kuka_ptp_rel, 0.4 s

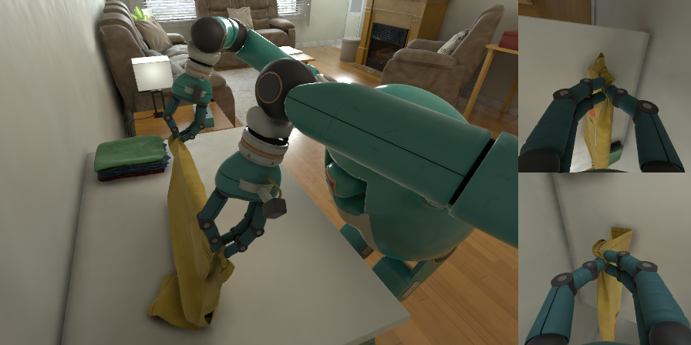R joints 143 78 -83 113 -80 89 66, 515 -181 219, 39 -1 -92, -92 -1 -39, 0, tips 0 -7 145, 12 6 146, -12 7 146. L joints 145 80 -87 113 -80 87 64, 515 195 219, 39 0 -92, 92 -1 39, 0, tips 0 9 146, 12 -6 147, -12 -5 146. Torso joints 368. Base. Camera 582 508 555, -31 -77 -56, -93 37 0

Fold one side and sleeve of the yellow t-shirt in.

R: PTP_REL {A1 -0.74, A2 1.66, A3 0.29, A4 3.91, A5 2.57, A6 0.17, A7 2.23}
L: PTP_REL {A1 1.04, A2 1.58, A3 -1.95, A4 4.00, A5 2.58, A6 -0.66, A7 2.04}
